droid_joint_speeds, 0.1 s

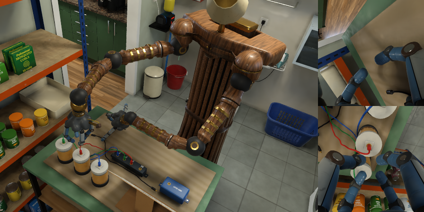R joints 23 86 -81 60 77 -93 52, 893 -178 275, 8 -4 -100, 96 -27 9, 37, tips 0 -28 179, 28 0 179, 0 28 179, -28 0 179. L joints 9 49 -83 88 68 -53 4, 543 -335 68, -9 -70 -70, -46 65 -60, 28, tips 0 24 163, 146 0 157, 0 -24 163, -146 -1 157. Torso joints 440. Base. Camera 1339 731 1364, -58 -50 -65, -71 69 11

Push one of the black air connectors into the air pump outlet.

[0.00, 0.00, 0.00, -0.01, 0.00, 0.00, 0.00, 0.81, 0.000, 0.000, 0.000, 0.000, 0.000, 0.000, 0.000, 0.000, 0.000, 0.000, 0.000, 0.000, 0.30, -0.16, -0.22, 0.47, -0.30, -0.09, 0.28, 0.86, 0.000, 0.000, 0.000, 0.000, 0.000, 0.000, 0.000, 0.000, 0.000, 0.000, 0.000, 0.000, -0.004, 0.000, 0.000, 0.00]
